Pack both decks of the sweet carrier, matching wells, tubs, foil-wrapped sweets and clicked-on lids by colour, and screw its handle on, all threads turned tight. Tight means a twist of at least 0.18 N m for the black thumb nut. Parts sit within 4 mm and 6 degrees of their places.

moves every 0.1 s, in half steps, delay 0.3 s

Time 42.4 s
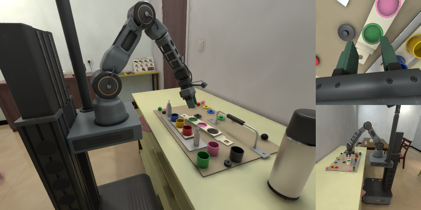C523 R551582445533593485457500410041e485473426

R627506488502484507500
R625512481502484504500
R621516480501486501500
R608528478
R590538480500498500500
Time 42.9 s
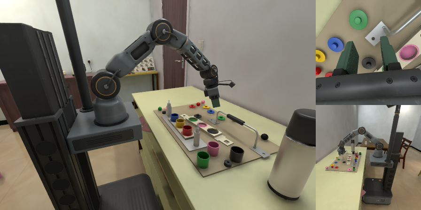C523 R584582445528596492473500404041e503489424

R558542486
R527542492
R507528498
hold
hold
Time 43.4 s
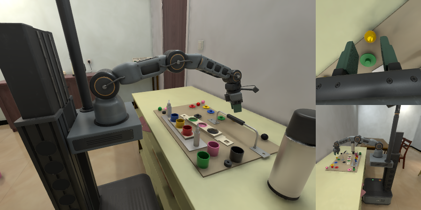C523 R609589440527596495479501402041e517519422

hold
R500518500
R500534500
R500542500
R500536500500498500500
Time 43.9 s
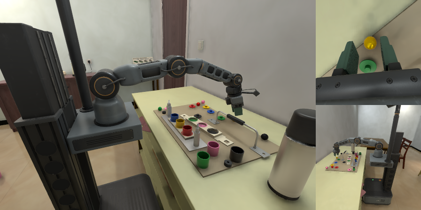C523 R610593439528596495479501402041e518522422

R499530501
R500520500500500500497
R500510500500500500496
R500504500
R500502500500500500497
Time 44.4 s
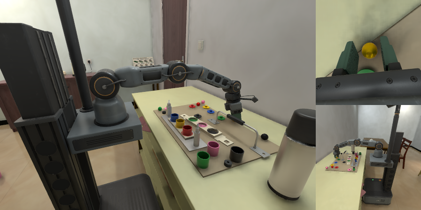C523 R610602440527596495479500402041e518529422

hold
R500500500500500500497
hold
R500498500500500500497
hold
